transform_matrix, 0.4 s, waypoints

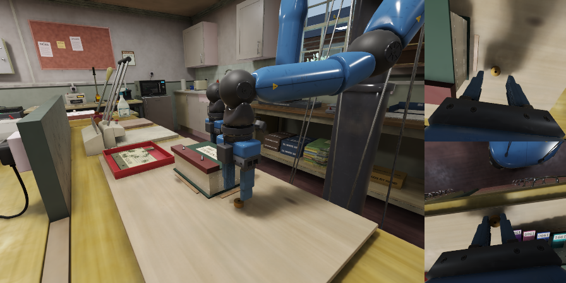R 401 -281 48, 0 0 -100, -7 100 0, 24. L 564 37 77, 0 0 -100, 0 100 0, 50. Base. Camera 830 349 321, -52 -80 -30, -83 55 -3
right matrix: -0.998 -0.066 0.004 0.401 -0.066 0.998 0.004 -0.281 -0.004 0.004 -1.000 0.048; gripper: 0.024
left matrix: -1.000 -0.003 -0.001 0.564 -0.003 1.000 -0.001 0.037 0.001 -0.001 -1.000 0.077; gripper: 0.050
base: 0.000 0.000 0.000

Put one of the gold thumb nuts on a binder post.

right matrix: -0.887 -0.463 0.004 0.417 -0.463 0.887 0.006 -0.278 -0.006 0.003 -1.000 0.115; gripper: 0.018
left matrix: -1.000 -0.003 0.000 0.564 -0.003 1.000 -0.001 0.037 0.000 -0.001 -1.000 0.077
